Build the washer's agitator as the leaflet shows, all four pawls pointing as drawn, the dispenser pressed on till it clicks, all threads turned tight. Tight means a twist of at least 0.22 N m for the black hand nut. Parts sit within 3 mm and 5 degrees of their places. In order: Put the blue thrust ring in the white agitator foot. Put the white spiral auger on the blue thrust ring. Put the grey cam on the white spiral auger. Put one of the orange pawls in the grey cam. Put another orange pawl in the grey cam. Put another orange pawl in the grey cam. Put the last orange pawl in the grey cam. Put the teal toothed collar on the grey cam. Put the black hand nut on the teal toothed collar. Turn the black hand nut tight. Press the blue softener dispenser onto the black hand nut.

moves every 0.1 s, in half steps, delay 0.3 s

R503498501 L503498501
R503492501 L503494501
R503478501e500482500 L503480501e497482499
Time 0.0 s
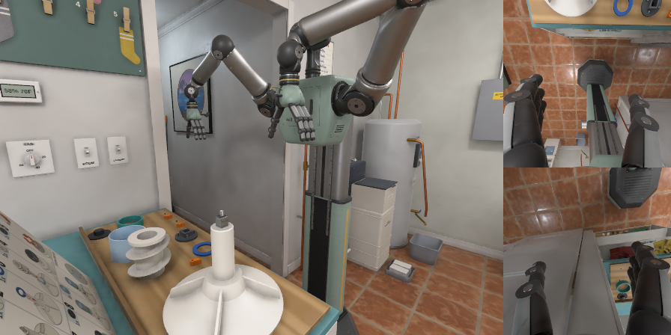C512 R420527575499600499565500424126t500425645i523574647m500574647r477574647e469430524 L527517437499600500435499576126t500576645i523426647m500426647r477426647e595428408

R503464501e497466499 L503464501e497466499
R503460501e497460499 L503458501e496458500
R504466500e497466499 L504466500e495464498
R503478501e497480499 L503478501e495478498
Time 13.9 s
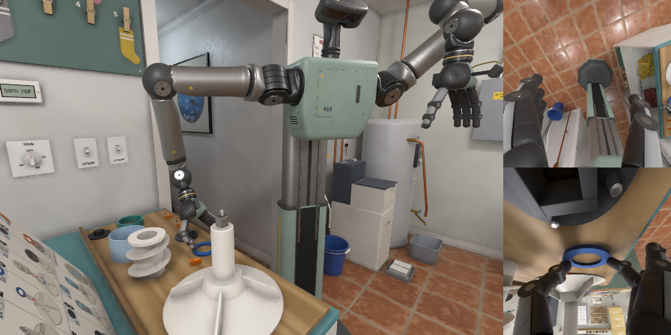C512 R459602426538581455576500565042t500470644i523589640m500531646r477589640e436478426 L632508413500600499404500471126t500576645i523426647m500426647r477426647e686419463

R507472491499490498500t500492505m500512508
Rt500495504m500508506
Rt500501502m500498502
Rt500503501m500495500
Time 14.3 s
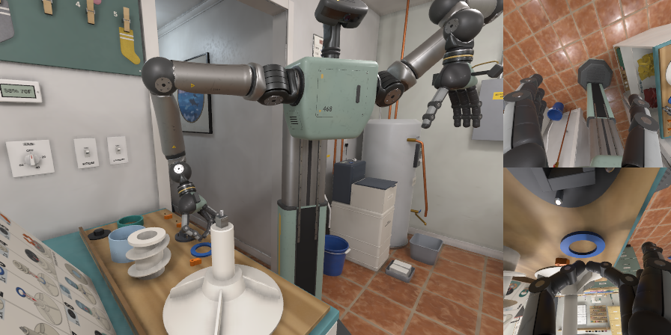C512 R460596425539581456574500567003t500487641i523589640m500508641r477589640e438475420 L632508413500600499404500471126t500576645i523426647m500426647r477426647e686419463

Rt500504501m500494500
Rt500505500m500494500
Rt500506500m500495500
Rt500506500m500494500
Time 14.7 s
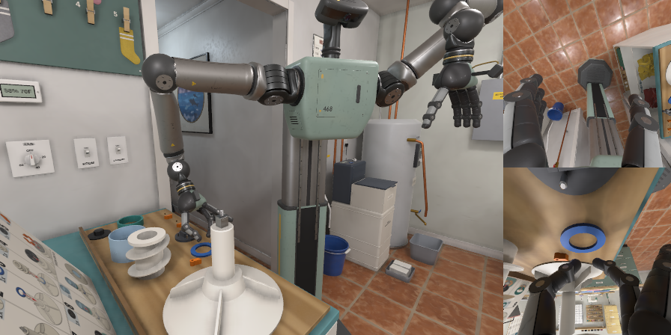C512 R460594425540581457573500568015t500482645i523603629m500515647r477603629e439474419 L632508413500600499404500471126t500576645i523426647m500426647r477426647e686419463

Rt500500499m500502500
R502494504503508501500t500495500m500507500
R503490503508516503500t500491500m500511500
R505490502512530504500t500489500m500512500
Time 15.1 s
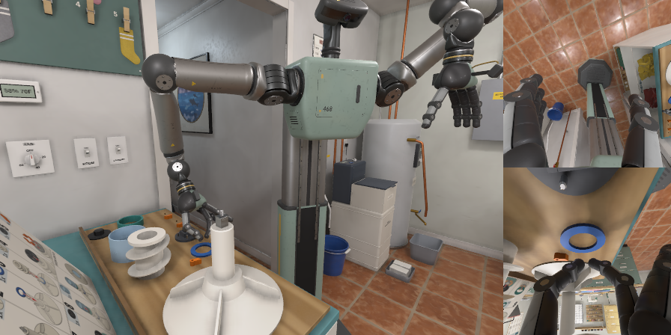C512 R460594425540581457573500568003t500488645i523603629m500509647r477603629e439474419 L632508412500600499404500471126t500576645i523426647m500426647r477426647e686419463

R507494501515544505500t500488500m500512500
R507498501516554506500t500488500m500512500
R504498500514558507500t500487500m500512500
R505496502509560507500t500487500m500512500
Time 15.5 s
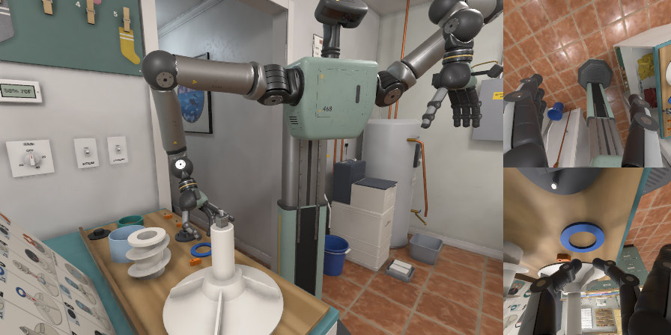C512 R460593425534584457581497559019t500481645i523603629m500518647r477603629e441472416 L632508413500600499404500471126t500576645i523426647m500426647r477426647e686419463

R507496501507560506500t500487500m500512500
R507498501503562507500t500489500m500510500
R505498502500562506500
R507498501496562506500
